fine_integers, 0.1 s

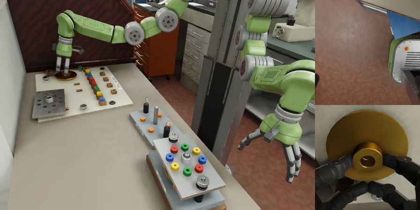R 613 -491 42, 24 -8 -97, 33 94 0, 31, tips 18 -23 146, 18 24 147, -18 6 141, -18 -6 141. L 359 466 73, 0 0 -100, 0 -100 0, 126, tips 18 74 147, 18 -74 147, -18 -74 147, -18 74 147. Base. Camera 914 590 520, -57 -63 -53, -77 64 7
61314,-49122,4229,4861,28438,-617,3149,1821,-2315,14643,1842,2434,14697,-1842,604,14101,-1843,-633,14105,35868,46558,7294,-31416,-5,47,12610,1844,7400,14657,1842,-7408,14653,-1842,-7408,14653,-1842,7408,14653,0,0,0

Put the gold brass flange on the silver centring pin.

61364,-49206,6181,4840,28407,-666,1649,1821,-415,13943,1842,-366,13597,-1842,-96,13801,-1842,67,13805,35814,46560,7316,-31435,-7,25,12610,1844,7400,14657,1842,-7408,14653,-1842,-7408,14653,-1842,7408,14653,8,0,1
